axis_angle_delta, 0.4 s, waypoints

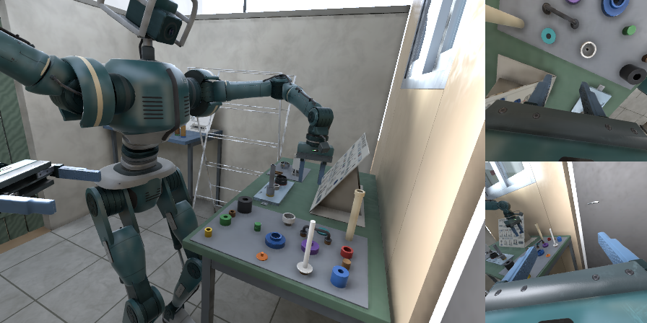R 320 -362 264, 82 57 -4, 57 -82 0, 110. L 515 262 153, 0 -2 -100, -93 -36 1, 51. Base. Camera 761 -513 458, -53 79 -31, 81 58 7

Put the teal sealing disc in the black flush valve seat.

right position: 0.0 0.0 0.0
left position: 3.9 -1.4 -1.1; rotation: -0.01 0.02 1.00 26.1
base: 0.0 0.0 0.0
